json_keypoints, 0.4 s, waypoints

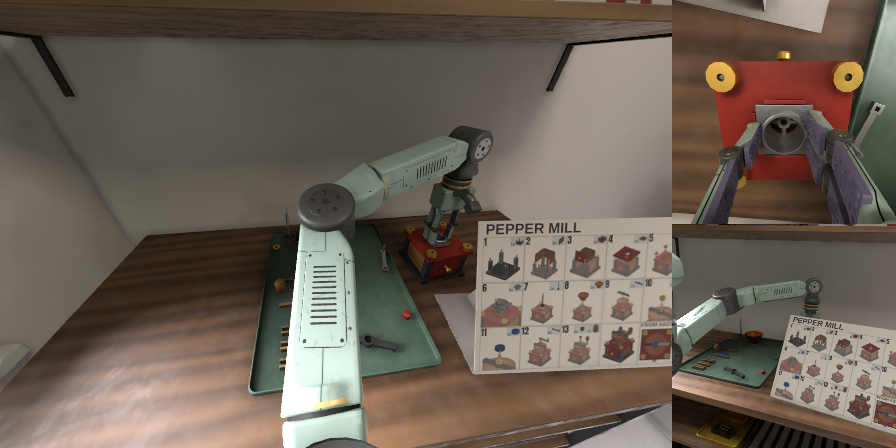R 763 -255 116, 0 0 -100, -28 96 0, 44. Base. Camera 244 5 495, 82 5 -57, 6 -100 0
{"arm": {"points": [763.2, -255.2, 236.2, 772.5, -285.8, 116.2, 754.4, -224.4, 116.2]}, "base": [0.0, 0.0, 0.000]}

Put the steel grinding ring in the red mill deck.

{"arm": {"points": [762.9, -254.6, 236.2, 774.0, -291.0, 116.2, 752.4, -218.0, 116.2]}, "base": [-0.2, 0.0, 0.000]}
